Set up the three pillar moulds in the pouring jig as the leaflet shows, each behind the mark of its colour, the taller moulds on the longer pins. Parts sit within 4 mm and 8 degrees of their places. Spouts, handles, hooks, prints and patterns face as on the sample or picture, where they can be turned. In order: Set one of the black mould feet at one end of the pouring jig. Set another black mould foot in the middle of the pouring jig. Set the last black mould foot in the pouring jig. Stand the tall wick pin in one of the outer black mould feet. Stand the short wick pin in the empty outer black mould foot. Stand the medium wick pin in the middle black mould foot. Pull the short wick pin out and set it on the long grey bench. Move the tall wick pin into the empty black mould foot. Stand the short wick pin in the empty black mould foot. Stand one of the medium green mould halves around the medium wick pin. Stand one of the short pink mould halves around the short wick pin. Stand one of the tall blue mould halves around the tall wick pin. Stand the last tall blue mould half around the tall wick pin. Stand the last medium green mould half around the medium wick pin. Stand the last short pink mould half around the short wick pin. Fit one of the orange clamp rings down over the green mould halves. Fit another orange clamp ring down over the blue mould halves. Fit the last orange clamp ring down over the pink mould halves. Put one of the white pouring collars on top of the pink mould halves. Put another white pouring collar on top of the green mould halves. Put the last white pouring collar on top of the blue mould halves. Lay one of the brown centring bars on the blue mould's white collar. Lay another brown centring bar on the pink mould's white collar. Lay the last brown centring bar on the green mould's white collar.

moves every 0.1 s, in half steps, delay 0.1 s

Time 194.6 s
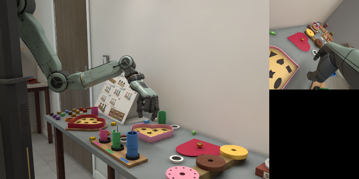C510 R514580529495600495573500432033t519520648i520592650m508552590r487548579e408542554

R537504598515484487500
R539504598517484487500
R539504598517484487500
R539502596517484487500
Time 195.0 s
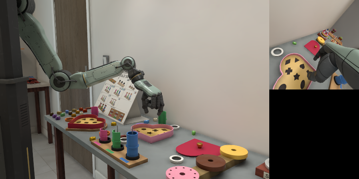C510 R523581552504600506581500441033t519520648i520592650m508552590r487548579e409542559

R539504596517484489500
R539504598517484489500
R539504596519484490500
R538502592518484492500
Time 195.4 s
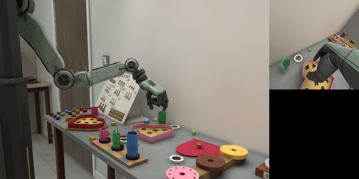C510 R531581575510598519587500451033t519520648i520592650m508552590r487548579e412540563

R535504585516486491500
R529504567514490493500
R519508545509492496500
R511518525507496495500
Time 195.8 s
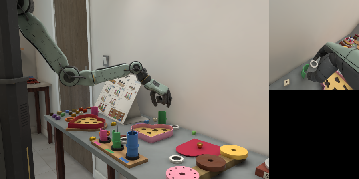C510 R539582594513594531592501461033t520520648i520592650m508552590r487548579e417537567

R504528511505498497500
R500520502
hold
hold
